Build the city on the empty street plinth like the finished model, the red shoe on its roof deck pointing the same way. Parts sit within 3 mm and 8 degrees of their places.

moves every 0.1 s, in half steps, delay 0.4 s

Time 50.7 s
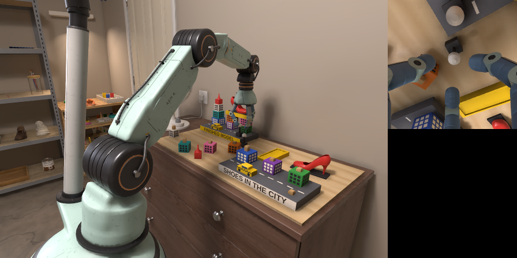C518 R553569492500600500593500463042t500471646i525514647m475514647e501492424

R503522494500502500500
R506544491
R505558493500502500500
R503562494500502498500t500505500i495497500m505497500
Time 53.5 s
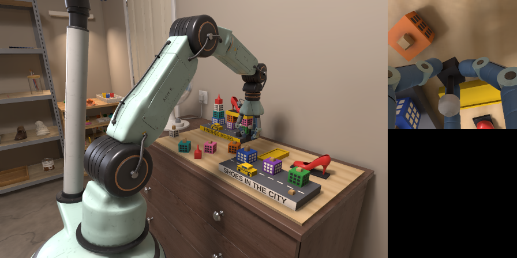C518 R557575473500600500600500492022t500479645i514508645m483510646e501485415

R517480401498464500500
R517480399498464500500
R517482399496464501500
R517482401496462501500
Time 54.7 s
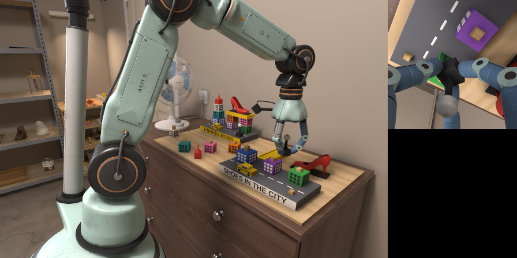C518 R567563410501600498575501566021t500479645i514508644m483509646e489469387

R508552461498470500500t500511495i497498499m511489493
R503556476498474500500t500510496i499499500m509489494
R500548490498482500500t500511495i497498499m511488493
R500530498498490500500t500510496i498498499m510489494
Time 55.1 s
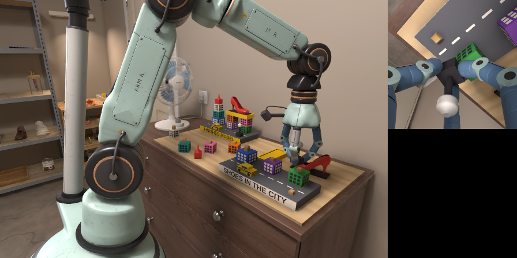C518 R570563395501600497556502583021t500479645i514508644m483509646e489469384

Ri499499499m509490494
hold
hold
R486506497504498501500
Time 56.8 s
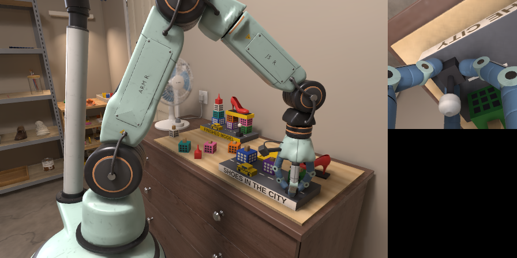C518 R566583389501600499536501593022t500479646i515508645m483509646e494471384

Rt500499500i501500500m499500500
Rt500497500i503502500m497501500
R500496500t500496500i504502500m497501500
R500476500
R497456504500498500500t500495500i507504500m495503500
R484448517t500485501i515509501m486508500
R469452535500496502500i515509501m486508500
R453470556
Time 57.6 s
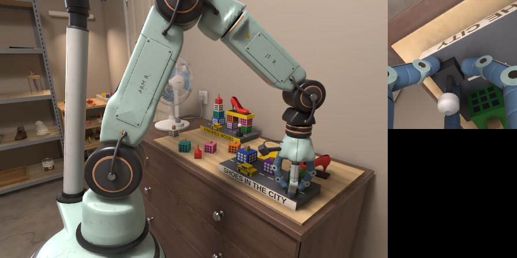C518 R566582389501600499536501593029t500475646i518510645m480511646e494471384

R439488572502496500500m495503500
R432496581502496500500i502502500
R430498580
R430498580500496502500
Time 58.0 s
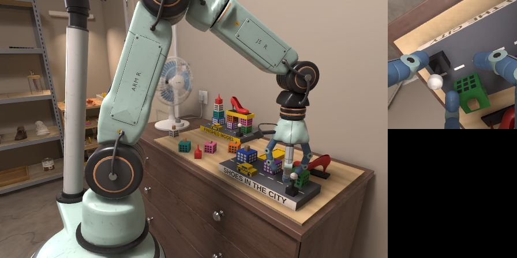C518 R562572393501600499534501594054t500463646i530516646m470517646e487468384

R430498580
R432498581502496500500
R432500579502496500500
R430498580502496502500
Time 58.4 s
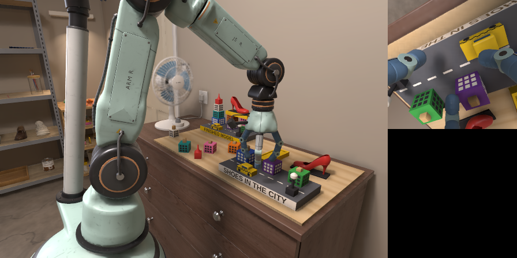C518 R546570411501600499532501595064t500460647i535520646m465520646e477465384

R429498582502496502500
R431498583
R432498581502496502500
R430498580
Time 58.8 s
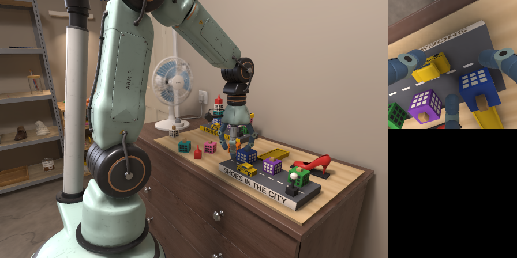C518 R533570426501600499529501596064t500460647i535520646m465520646e472464383

R432500581504496503500
R432500581
R429498582502496500500
R429498582
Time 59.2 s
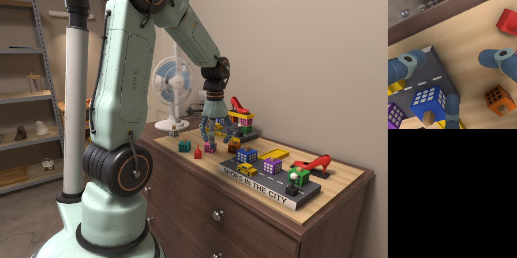C518 R518569444501600499526501596064t500460647i535520646m465520646e472464384

R432500581502496502500
R437502573502496502500
R445508563502496502500
R463520542
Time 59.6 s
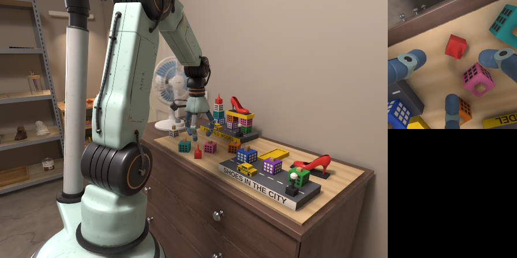C518 R503569461501600499524500597064t500460647i535520646m465520646e474466390

R484530521502498500500
R495522507
hold
R500500500
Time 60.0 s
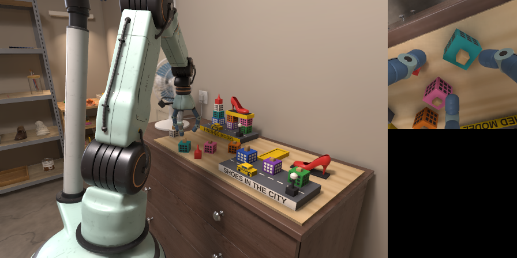C518 R489569477500600500521500598064t500460647i535520646m465520646e474469401

hold
R502502500
R504516501
R508532502
R507544503
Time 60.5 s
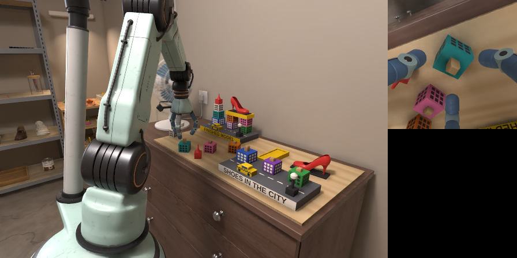C518 R486573480500600500520500598064t500460647i535520646m465520646e475470404

R507548503t500506500i495497501m505498501
R504540501t500512500i490494501m510495501
R500530500500500500500t500512500i490494500m510494500
R500516500t500505500i496498500m504497500
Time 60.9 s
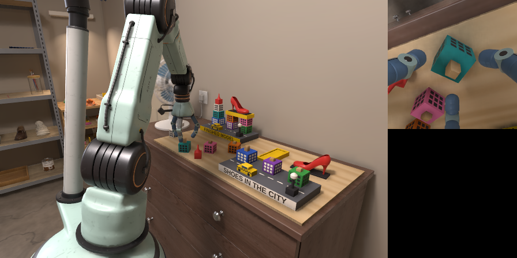C518 R487577480500600501520499598064t500460647i535520646m465520646e475471406

Rt500501499i495498498m505498498
Rt500506497i489495495m511495495
Rt500511495i483491493m517492493
Rt500510496i484492494
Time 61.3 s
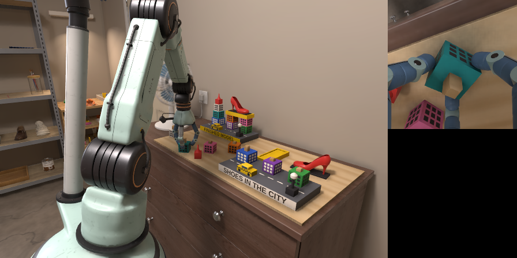C518 R488586481500600500520500598046t500471647i528515647m472516647e477473410

Ri484493494
hold
hold
R500486500
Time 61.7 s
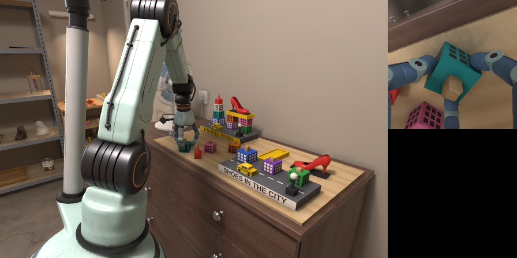C518 R488586481500600500520500598044t500472645i527514646m472515646e477473411

R500470498500502500500
R507446495500510500500
R518428491500518500500
R537432479500522500500
R553448465500524500500
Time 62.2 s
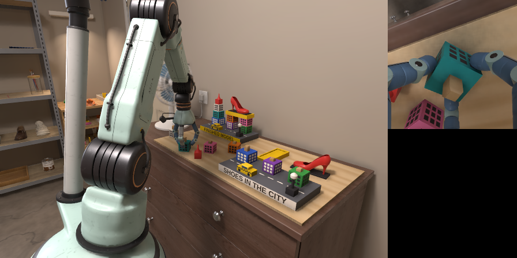C518 R488584481500600500520500598044t500472645i527514646m473515646e477473410

R571464457500526500500
R583478449498526500500
R590484446498526500500
R590486446500526498500
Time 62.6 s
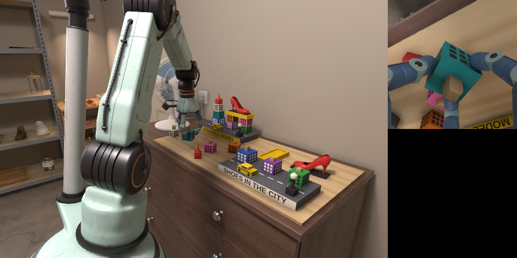C518 R494571477500600501534499594044t500472645i527514646m473515646e476470403

R590486446498524498500i483494494m517494494
R590484444498524498500
R590486446500524498500
R588486446500524498500
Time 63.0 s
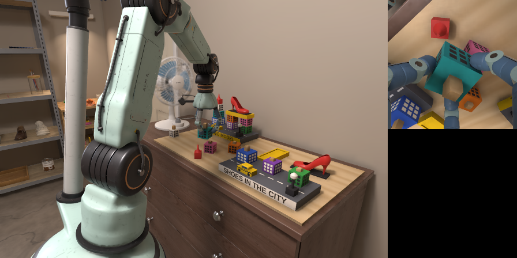C518 R510566467500600500549500587044t500472645i527514646m473515646e477468395

R585486447498524500500
R583488451498524500500
R569490458498518498500
R548492471498512498500
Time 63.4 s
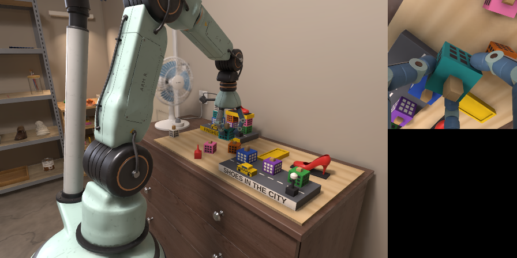C518 R532563454500600501566499575043t500473645i527515646m473515646e479467392

R523494486
R507498497500502498500
hold
hold
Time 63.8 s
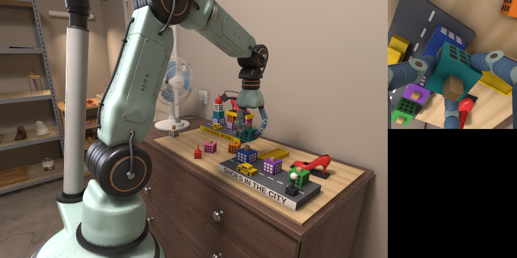C518 R548560444500600500577500564043t500473645i527515646m473515646e484469392

R487508493
R476516487500502498500
R478518490502502498500
R487520493
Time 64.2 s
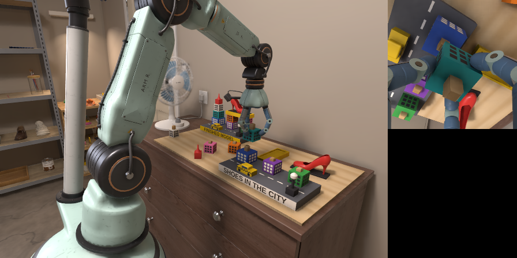C518 R550560443501600500578499562043t500473645i527515646m473515646e485469392

R496518497
R500514500
R500514500
R500516500
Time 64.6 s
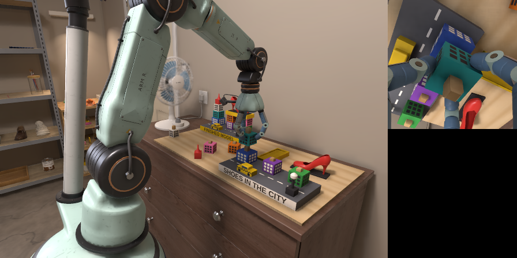C518 R546563441502600501579498562043t500473645i527515646m473515646e482468391

R500518500t500508498i483494494m517495494
R500520500
R500512500
hold
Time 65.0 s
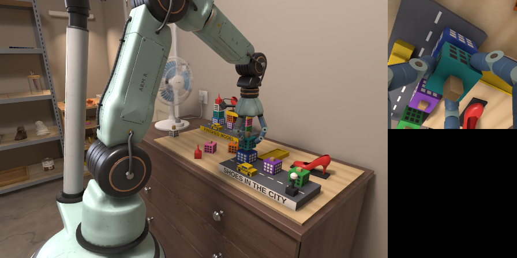C518 R546567441502600501579498562043t500473645i527515646m473515646e483468391

R500502500
hold
Rt500505498i486496496m513496496
Rt500502499i495498499m505498499
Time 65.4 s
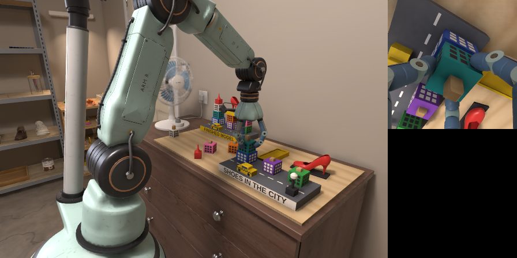C518 R546570441502600501579498562043t500473645i527515646m473516646e484469392

R500500500t500499500i501500500m499500500
Rt500497500i503501500m497502500
R500496500t500495500i504502500m496503500
R500476500t500490501i505504500m494504500
R499456504500496500500i505504500
R497458516500490502500t500494501i502503500m498501500
R494472531500484502500
R489498557498480500500
R485518581498478500500
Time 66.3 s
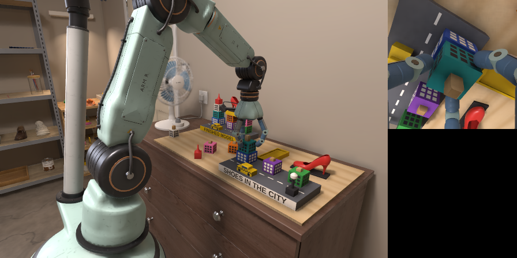C518 R546569441502600501579498562052t500469645i531516646m469518646e483468391

R484528595500474502500
R483532599500472502500
R482532592500474500500
R485532581502474500500
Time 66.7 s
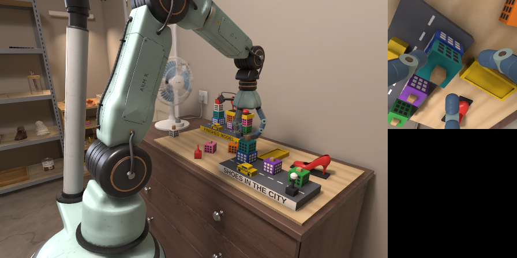C518 R544562448501600501571499570062t500461647i534520646m466520646e484469393

R489536555502480500500
R495538526502486500500
R498524508
R500508502
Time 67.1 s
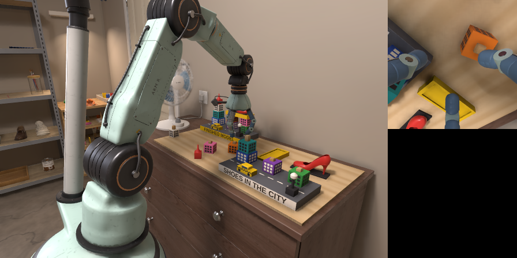C518 R541568466500600499558500581062t500461647i534520646m466520646e490475405

R500502500500500500500
hold
R500502500
R504512499
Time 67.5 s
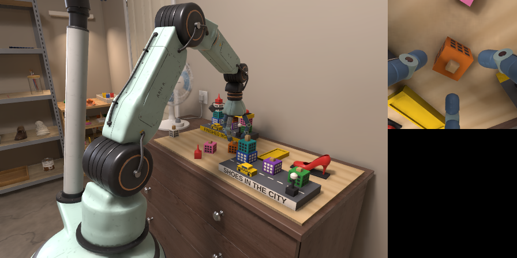C518 R539575476500600500546500589062t500461647i534520646m466520646e492479411

R509526498
R509536498
R506540499t500506500i495497500m505497500
R504536501t500512500i490494500m510494500
R502526500t500512500i490494500m510494500
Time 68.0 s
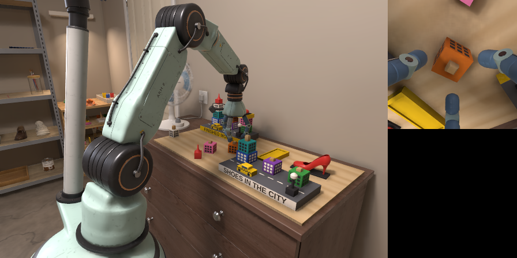C518 R539577476500600500546500589062t500461647i534520646m466520646e493480412

R500514500t500505500i491494500m509495500
Rt500502500i501501500m499501500
Rt500505498i493497497m507498497
Rt500510497i486494495m513494495
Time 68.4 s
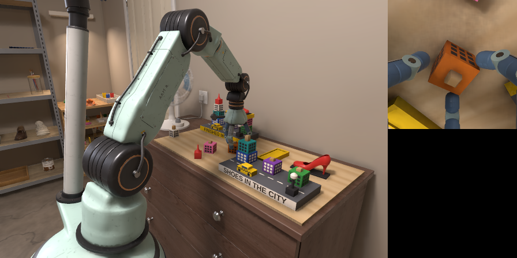C518 R541585476500600500546500589052t500467647i530518646m470517646e495482414

Rt500513495i481491493m518490493
Ri482491493m518491493
hold
hold
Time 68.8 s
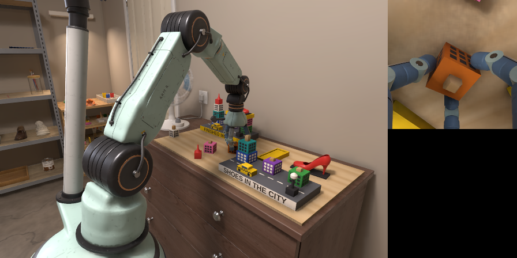C518 R541586476500600500546500589044t500473647i528515647m473515647e495482415

R500486500
R500468500500502500500i482492493m518492493
R500444498500506500500
R503420493500510500500
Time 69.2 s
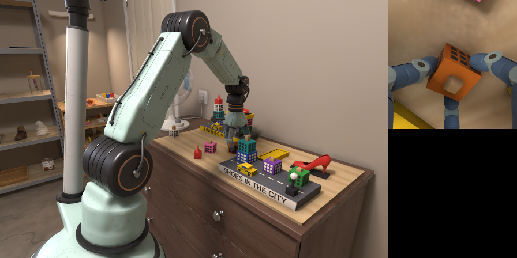C518 R541586476500600500546500589041t500474646i526514646m474514646e496483415

R512408478500512500500
R524412460500514500500
R534430439500518502500
R543450423500518502500
